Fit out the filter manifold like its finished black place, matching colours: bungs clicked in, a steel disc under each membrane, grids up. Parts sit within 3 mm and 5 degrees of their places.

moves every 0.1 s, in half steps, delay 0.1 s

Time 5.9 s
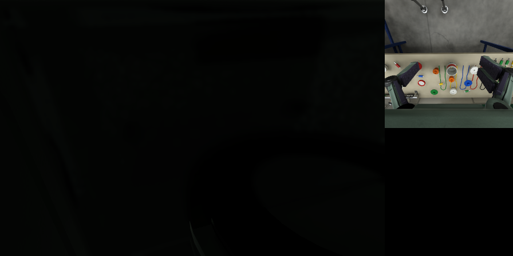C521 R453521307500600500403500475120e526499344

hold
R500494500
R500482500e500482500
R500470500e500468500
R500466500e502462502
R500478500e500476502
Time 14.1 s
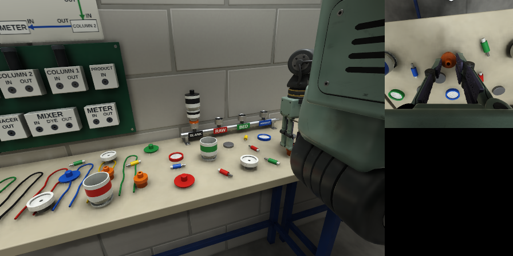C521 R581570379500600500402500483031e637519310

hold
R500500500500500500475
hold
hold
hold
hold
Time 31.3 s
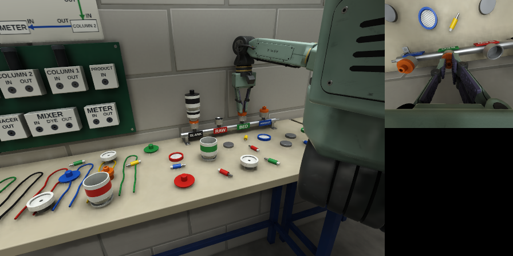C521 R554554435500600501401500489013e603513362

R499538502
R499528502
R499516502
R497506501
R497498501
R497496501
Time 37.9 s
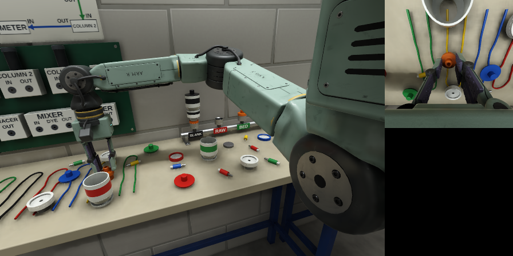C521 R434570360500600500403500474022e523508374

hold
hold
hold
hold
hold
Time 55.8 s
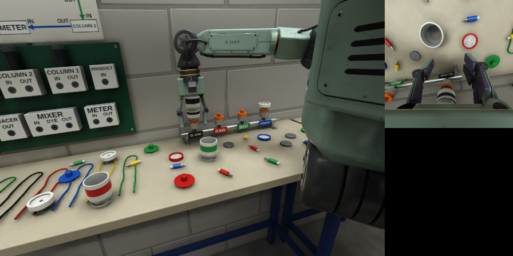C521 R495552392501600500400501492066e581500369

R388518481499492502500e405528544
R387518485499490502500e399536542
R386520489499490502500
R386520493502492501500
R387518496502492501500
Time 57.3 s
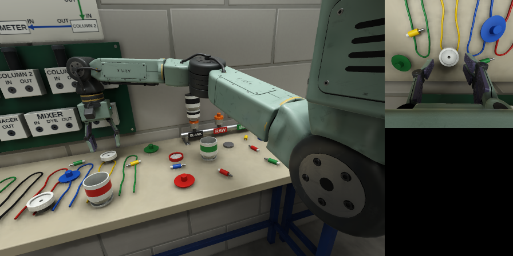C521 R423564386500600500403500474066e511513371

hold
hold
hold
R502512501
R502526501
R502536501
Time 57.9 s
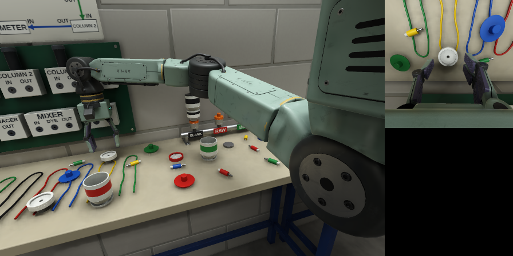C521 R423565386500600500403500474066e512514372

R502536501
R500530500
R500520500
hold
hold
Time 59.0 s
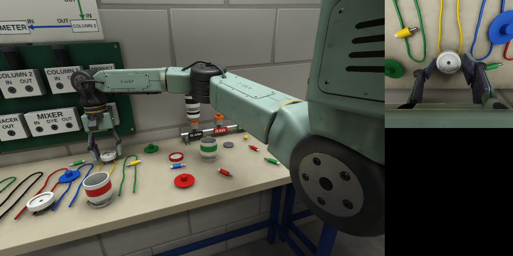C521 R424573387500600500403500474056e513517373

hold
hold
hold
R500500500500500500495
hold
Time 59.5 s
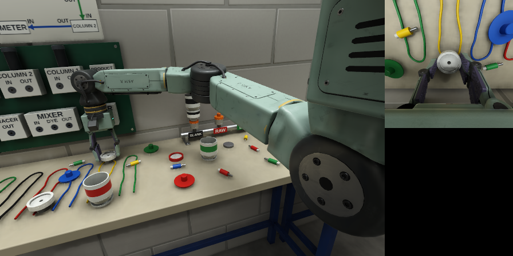C521 R424573387500600500403500474050e513517373

hold
R502498501
R508484501
R523470501
R549460504
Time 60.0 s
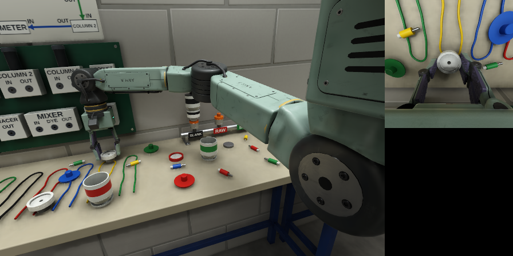C521 R425570387500600500403500474050e515515373

R577460509498502499500
R595466511498504499500
R606472510
R611476510500504500500
R612476512
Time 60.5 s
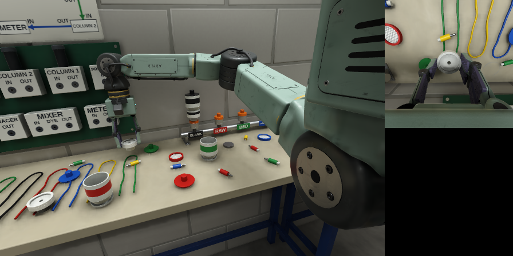C521 R449561389499600501403499477050e539509378

R612478512499504497500
R608478511499504497500
R610478512499504497500
R611478510498504499500
R608478511498504499500
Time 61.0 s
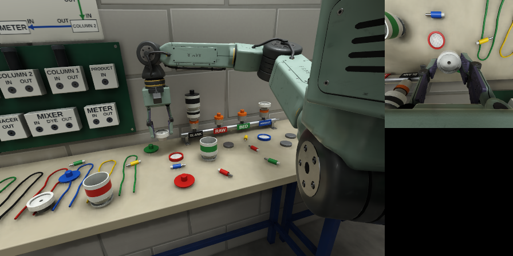C521 R478555392499600501402500480050e566506376

R611478514
R609478515499504497500e590492465
R609478520e585492461
R607476525498504499500
R604476531498504499500
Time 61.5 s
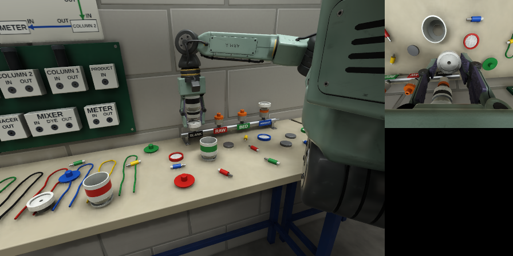C521 R506550397499600500401499483050e590505367

R602478536
R597478543501504498500
R594478553
R591478562500504500500
R584480570500504500500
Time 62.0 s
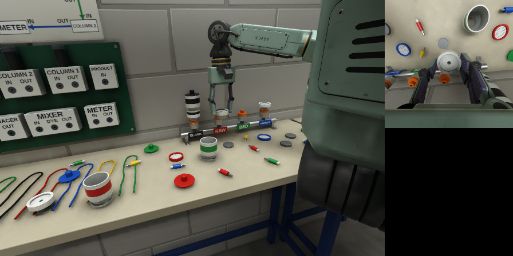C521 R532544410499600499401499486050e603507360

R575480578501504498500
R571480583501504498500
R566484581503504499500
R556490572
R544496557503502499500
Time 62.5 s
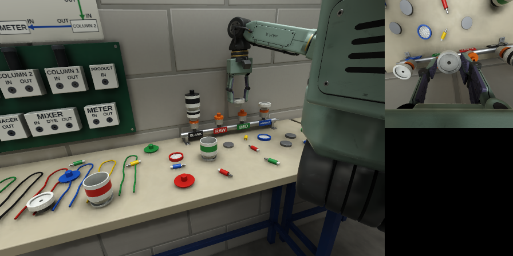C521 R550539430499600499401499489050e601507361

R528504537
R516508522
R505508510
hold
hold
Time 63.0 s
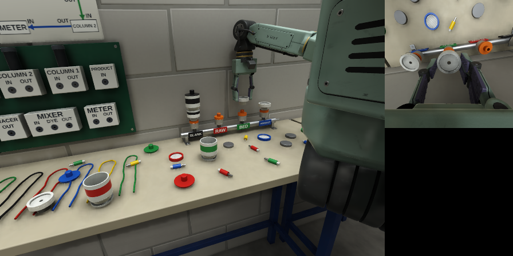C521 R554540435500600500401500490050e600508363

hold
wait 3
R500514500
R502528501
R502532501
R500526500
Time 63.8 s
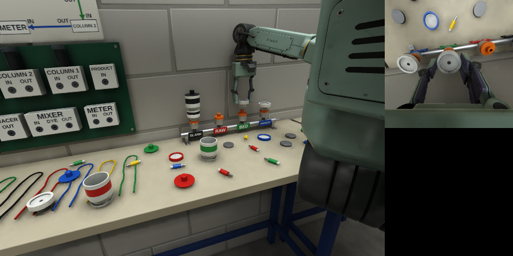C521 R554545435500600500400500490050e601510363

R500522500
R499520502
R499518502
R500514500
R500508500
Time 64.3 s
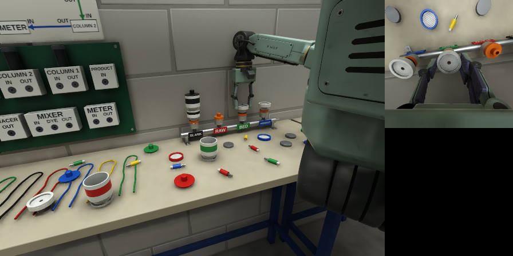C521 R554550436500600500401500490050e602513363

hold
R500502500
hold
R500502500500500500516
hold
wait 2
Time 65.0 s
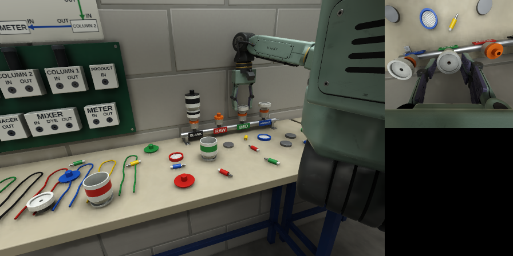C521 R554550436500600500401500490062e602513363

hold
hold
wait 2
R499480497
R494460494
R475442479
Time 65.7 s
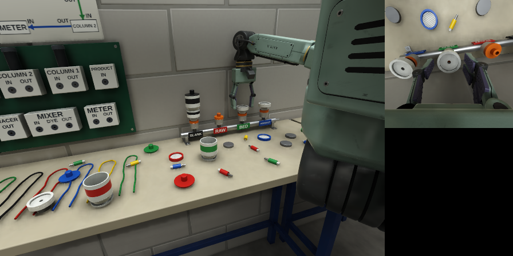C521 R553546435500600500400500490066e601511362

R456438462500498500500
R433456442
R422484430498498499500
R416504423498496499500e497488497
R415510425
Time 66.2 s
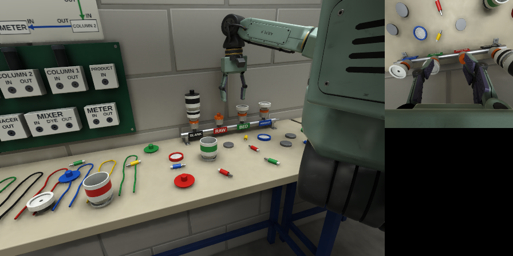C521 R537538420500600500401500488066e600505361

R412514424499496502500
R413514425
R414516423
R412514422498498499500
R412514424498496499500
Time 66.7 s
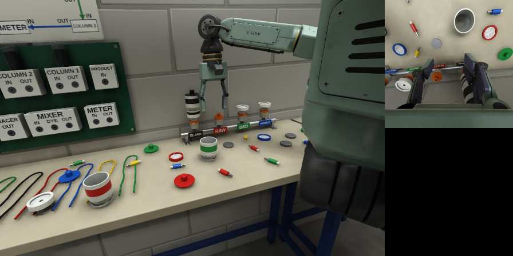C521 R515542400501600501401501486066e594503364

R413514426499496502500
R412514430499496502500e451484520
R411514432
R408514433
R406514433499498502500
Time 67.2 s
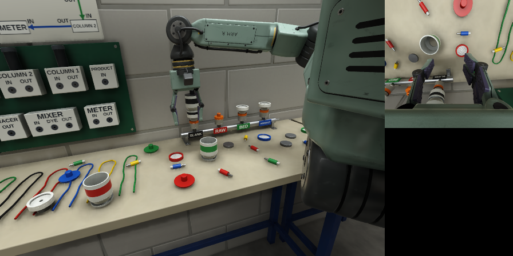C521 R492545381501600500401501483066e580499369

R403514436499496502500e416506529
R405514438e409520533
R402516440499496502500e403516526
R401514442
R401514444499496502500
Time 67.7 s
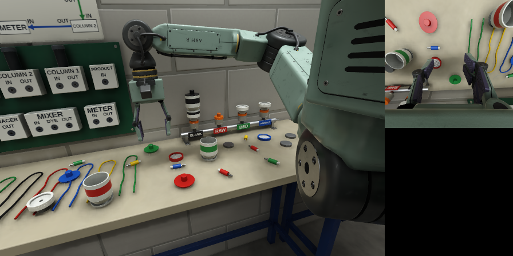C521 R467549365500600500402500480066e556500375

R398512445
R397514449500496500500
R397514449
R398514451499498502500
R396512451499498502500
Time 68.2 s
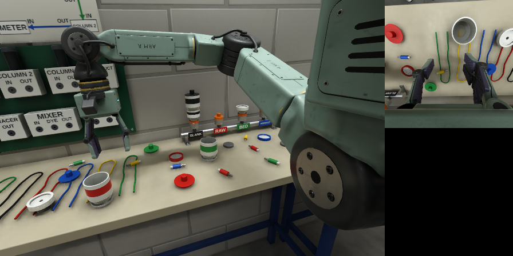C521 R440553351501600500402501478066e527501373

R398514451501496503500
R396514451501496503500
R396516451
R400520454499498502500
R416528461
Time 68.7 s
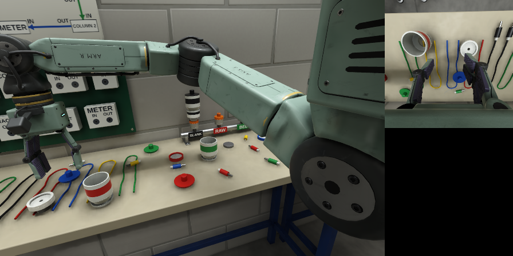C521 R414557338501600500403501476066e500505361

R436534472501498503500
R463534483
R483526494499498502500
R496514501
R499504502
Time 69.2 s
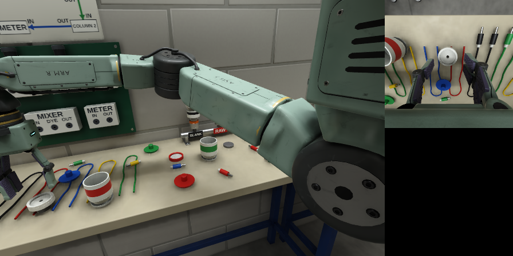C521 R405564333500600500403500474066e492509357

hold
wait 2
R502512501
R504526499
R504536499
R502538501
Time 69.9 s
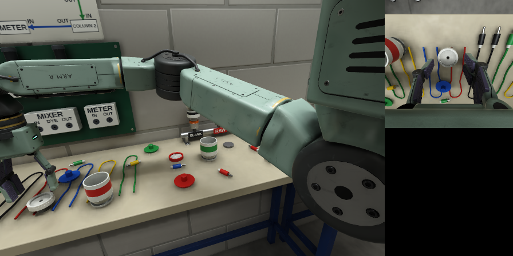C521 R405567333500600500403500474066e493511358

R502530501
R501520498
R500508500
R500504500
hold
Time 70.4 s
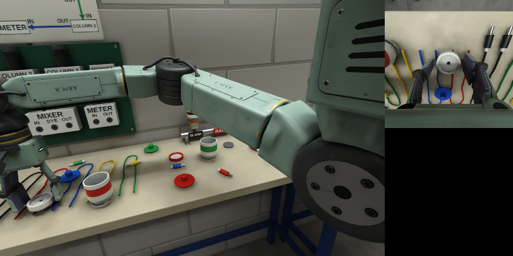C521 R406573333500600500403500474066e493513359

hold
R500500500500500500480
hold
hold
hold
hold
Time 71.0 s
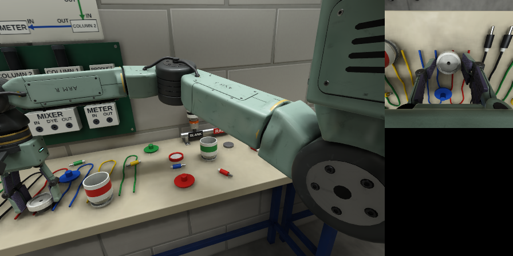C521 R406573333500600500403500474051e493513359

hold
hold
R500500500500500500495
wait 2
R500496500
R502480501
R505458504
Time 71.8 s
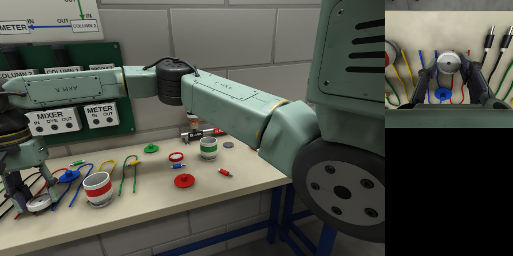C521 R406572333500600500403500474050e493513359

R515432511
R532418519
R554422535
R575436546e573460533
R587458555e588464538
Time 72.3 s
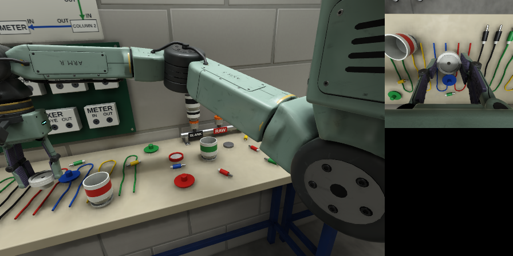C521 R414554339499600500403499474050e503503363

R596472560e596476541
R597478562
R597480564501500498500
R595480561
R596480560
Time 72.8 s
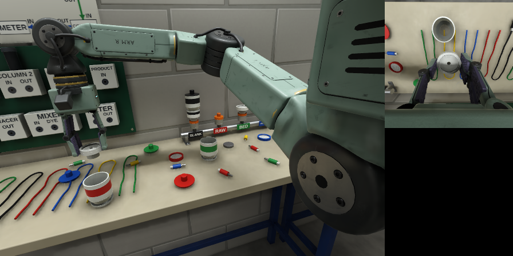C521 R438547355499600500403499474050e529499372

R596480560
R597480562
R597478562
R597478562
R595480562
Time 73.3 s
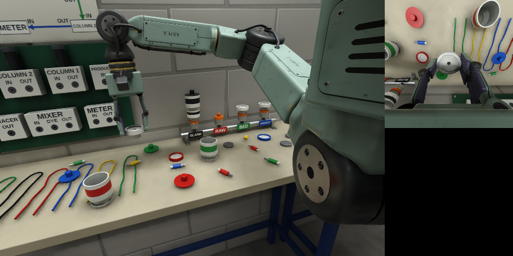C521 R463541371499600500403499474050e555499375

R595480562
R595480562
R595480562
R597478562e574504481
R595478562e566502478
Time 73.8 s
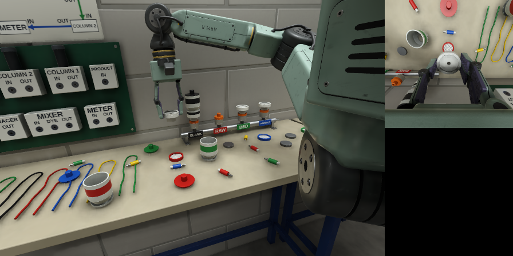C521 R488536387499600500403499474050e576501372

R595478562e560504478
R594480565e553508480
R592480567e546506482
R588478570e535498482
R583478574e525476475
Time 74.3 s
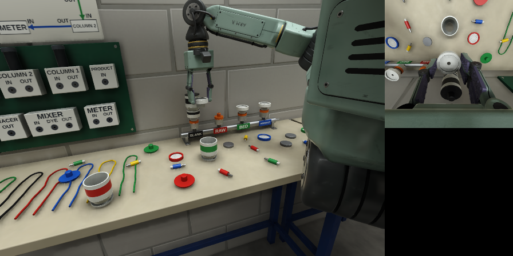C521 R512531404499600500403499474050e589502367

R574484582e511476480
R554498590
R530522588
R512548565
R503564535
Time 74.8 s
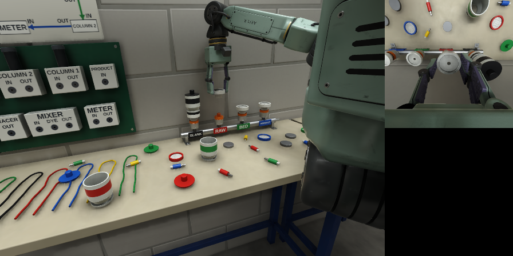C521 R527531425500600499403500474050e588502367

R500554513
R499534504
R498514499
R498506499
hold
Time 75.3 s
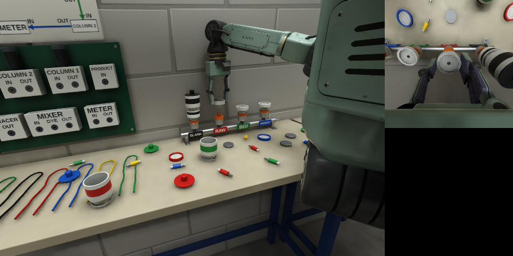C521 R527540428500600500403500474050e589506368

hold
hold
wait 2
R500514500
R500526500
R500532500
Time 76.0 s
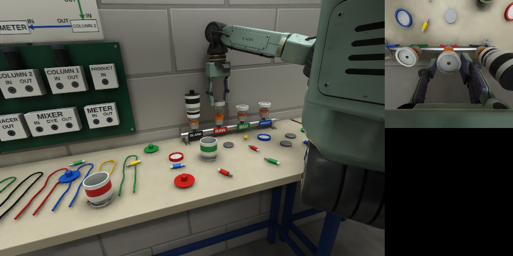C521 R527543428500600500403500474050e590508368

R500526500
R501520498
R501518498
R500516500
R500516500
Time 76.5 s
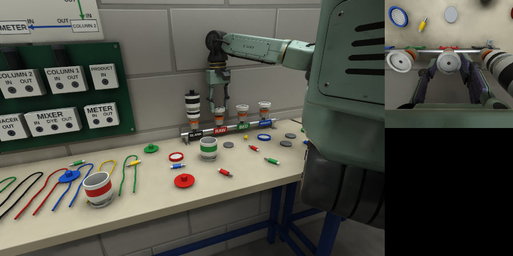C521 R527549428500600500403500474050e591511369

R500510500
hold
hold
R500500500500500500516
hold
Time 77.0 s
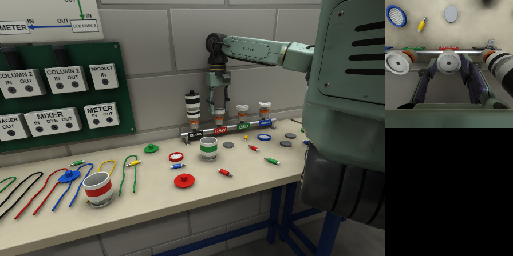C521 R527550428500600500403500474051e592511369

hold
hold
hold
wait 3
R500484500500500500488
R502466494
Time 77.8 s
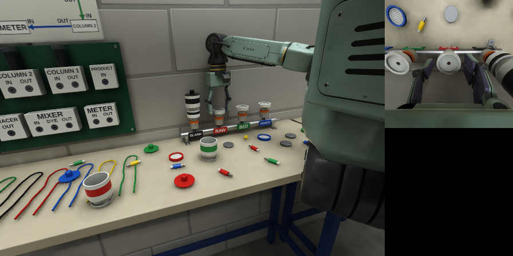C521 R527550428500600500403500474066e592511369

R504450476
R509448454
R512476432
R515512417
R517546417
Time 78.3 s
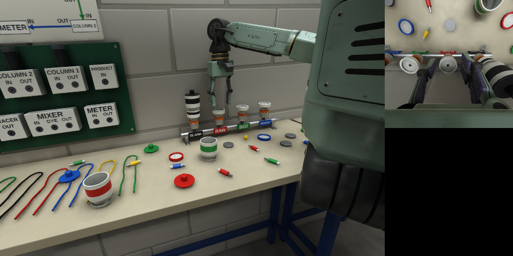C521 R529541417500600501403500474054e599507363

R513566429
R510584446
R506590464
R504582480
R503566492
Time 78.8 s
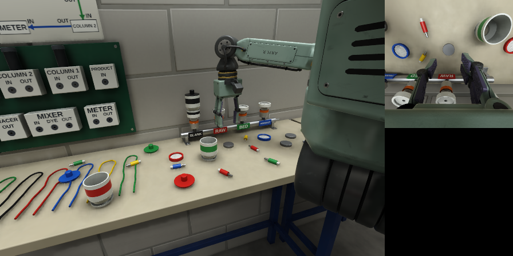C521 R532560402500600501403500474054e609517358

R501544498
R500528500
R500512500
hold
hold
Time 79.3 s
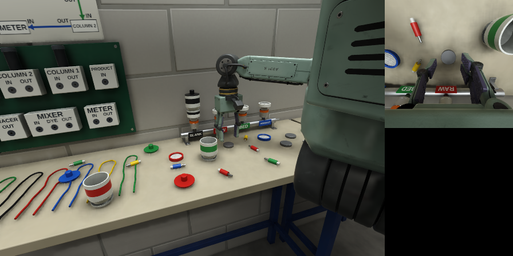C521 R532569402500600500403500474054e610520358

hold
hold
R499516502
R501534503
R502536501
R502526501
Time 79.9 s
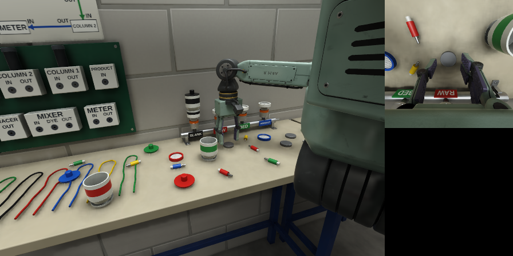C521 R532574402500600500403500474054e611523358

R500514500
hold
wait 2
R500500500500500500480
hold
hold
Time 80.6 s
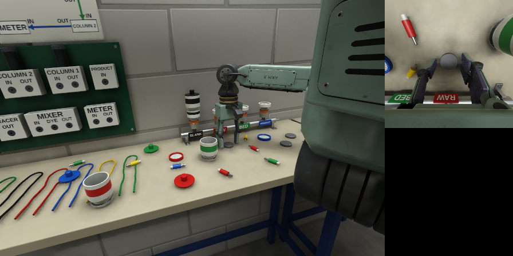C521 R532576402500600500403500474053e611524358

hold
hold
hold
hold
R501500498500500500495
